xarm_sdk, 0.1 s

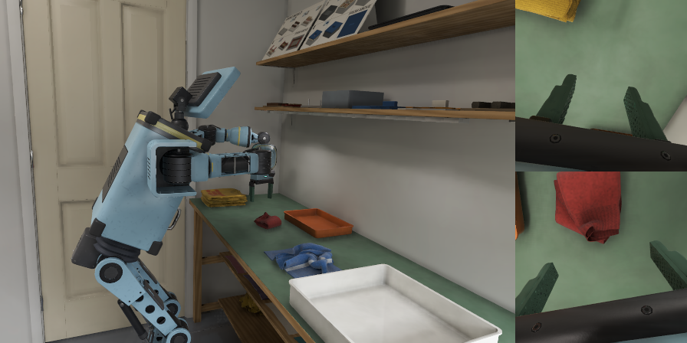R 523 106 927, 0 -1 -100, -93 -36 1, 110. L 644 373 983, 1 -2 -100, 100 1 1, 58. Base. Camera -155 -1409 1341, 39 90 -17, 92 -39 4
right.set_servo_cartesian([523.1, 105.9, 926.6, 179.6, -0.5, -69.2])
right.set_gripper_position(846)
left.set_servo_cartesian([643.9, 372.6, 982.7, 179.4, 0.9, 90.3])
left.set_gripper_position(446)
base.move(0.0, 0.0, 0.0)

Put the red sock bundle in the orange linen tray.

right.set_servo_cartesian([527.7, 100.0, 920.6, 179.5, -1.2, -71.2])
base.move(-0.1, 0.0, 0.0)
